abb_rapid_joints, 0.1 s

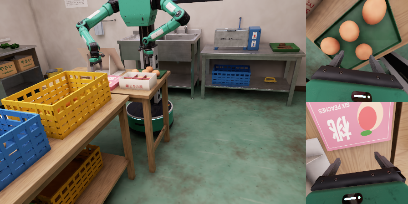R joints 62 30 -90 76 -111 72 139, 632 -182 910, 0 -1 -100, 100 1 0, 110. L joints 70 41 -125 124 46 -64 55, 328 180 905, 1 0 -100, -70 -71 -1, 80. Torso joints 850. Base. Camera 2125 919 1435, -84 -34 -43, -35 94 -7
T_ROB_R: MoveAbsJ [62.4,30.1,-89.6,76.2,-111.3,71.6,139.2], vmax, fine, tool0;
T_ROB_R: g_MoveTo 109.6;
T_ROB_L: MoveAbsJ [70.0,41.4,-124.6,124.5,45.6,-63.6,54.7], vmax, fine, tool0;
T_ROB_L: g_MoveTo 80.0;
Set_torso [849.5];
Set_base [0.0,0.0,0.0];

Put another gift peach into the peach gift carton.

T_ROB_R: MoveAbsJ [62.3,30.1,-89.6,76.1,-111.3,71.5,139.1], vmax, fine, tool0;
T_ROB_R: g_MoveTo 110.0;
T_ROB_L: MoveAbsJ [67.6,39.9,-125.2,126.0,42.3,-65.2,58.6], vmax, fine, tool0;
